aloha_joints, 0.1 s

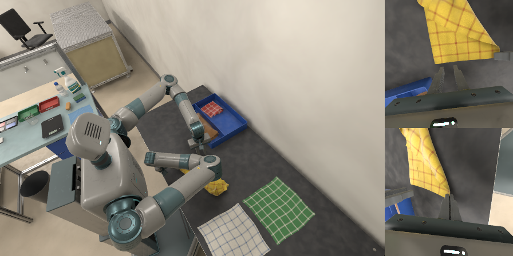R joints 72 -18 -116 122 45 -103 57, 307 157 28, 46 9 -88, -89 5 -46, 2. L joints 88 39 -110 124 75 -74 -3, 476 173 56, 1 1 -100, -100 1 -1, 30. Torso joints 751. Base. Camera 320 -497 1150, 12 63 -77, 93 -35 -13
[1.530, 0.687, -1.920, 2.161, 1.313, -1.287, -0.060, 0.23, 1.265, -0.321, -2.020, 2.138, 0.792, -1.798, 0.995, 0.01, 0.751, 0.000, 0.000, 0.000]

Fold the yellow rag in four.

[1.486, 0.629, -1.927, 2.124, 1.262, -1.267, -0.042, 0.23, 1.264, -0.323, -2.020, 2.137, 0.791, -1.799, 0.996, 0.00, 0.751, 0.000, 0.000, 0.000]
